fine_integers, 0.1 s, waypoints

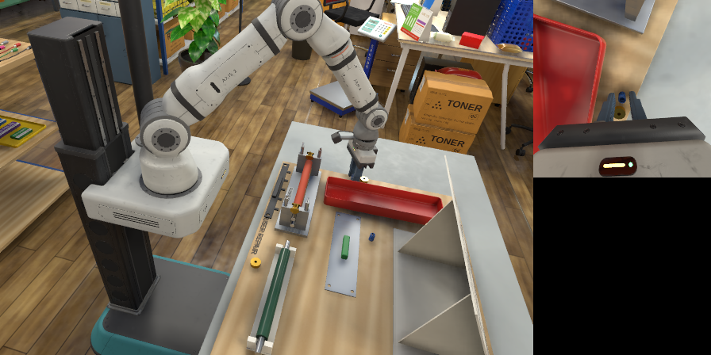R 559 256 30, 0 1 -100, -37 93 0, 25. Base. Camera 439 -695 733, -13 77 -63, 97 23 7
55938,25577,3006,-5858,30807,73,2477,0,0,0

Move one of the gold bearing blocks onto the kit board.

55941,25578,3585,-5853,30776,76,2477,4,1,0
